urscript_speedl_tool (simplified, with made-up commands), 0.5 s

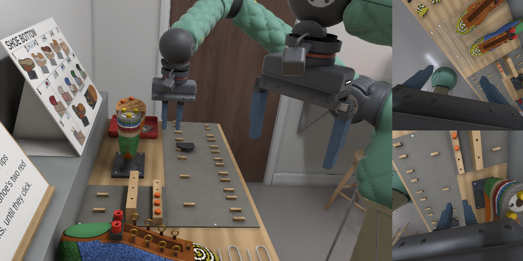R -32 364 871, 0 100 1, -99 0 -11, 25. L 157 206 461, 0 100 0, -74 0 68, 110. Camera 524, 4 40 92, 100 -10 0

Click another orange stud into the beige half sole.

right: speedl(in_tool([0.198, 0.024, 0.121, 0.00, 0.00, 0.00]), a=5)
right: rq_move(198)
left: speedl(in_tool([0.000, -0.001, 0.000, 0.00, 0.00, 0.00]), a=5)
left: rq_move(0)
